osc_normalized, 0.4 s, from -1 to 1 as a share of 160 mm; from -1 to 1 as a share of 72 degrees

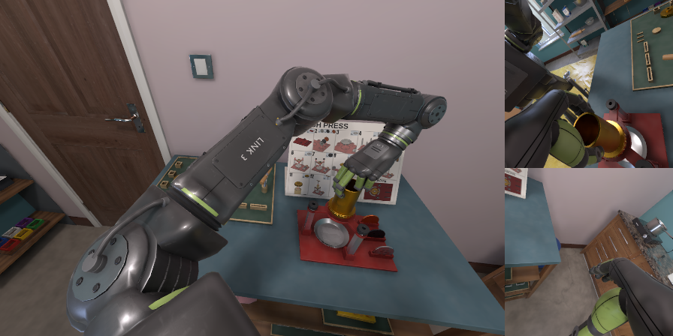R 423 -297 251, 0 0 -100, 100 0 0, 96, tips 15 -12 123, 21 106 124, 4 106 125, -13 107 122, -28 104 102. L 503 186 222, -1 0 -100, 97 -23 -1, 48, tips 15 -16 124, 24 -79 125, 6 -80 125, -10 -43 56, -22 -42 50. Base. Head 51 38. Camera 78 65 573, 50 61 -62, 77 -63 0

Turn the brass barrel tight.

[0.001, 0.004, 0.001, 0.000, 0.000, 0.000, -1.00, 0.000, 0.000, 0.000, 0.000, 0.000, 0.000, 0.000, 0.000, 0.000, 0.000, 0.000, 0.000, 0.000, 0.000, 0.000, 0.000, 0.007, -0.004, -0.004, -0.005, 0.007, -0.11, 0.002, 0.158, 0.029, 0.010, -0.092, 0.006, 0.000, -0.093, 0.016, 0.000, 0.000, 0.000, 0.000, 0.000, 0.000, 0.000, 0.000, 0.000, 0.000, 0.000]
